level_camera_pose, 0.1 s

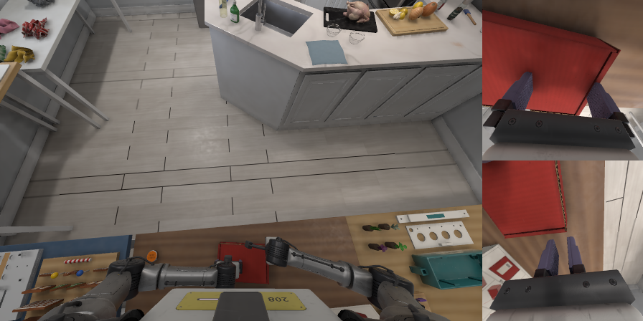R 127 810 -106, 0 100 -7, 2 7 100, 19. L -57 866 -178, -1 100 0, -100 -1 2, 94. Base. Head 0 69. Camera 955, 0 93 36, 100 0 0
R532703223500600493502507600019 L486716205499600500400499502094 B500500500 E500500

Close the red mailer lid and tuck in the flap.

R535702215500600499502501600000 L486718205496600500400496502094
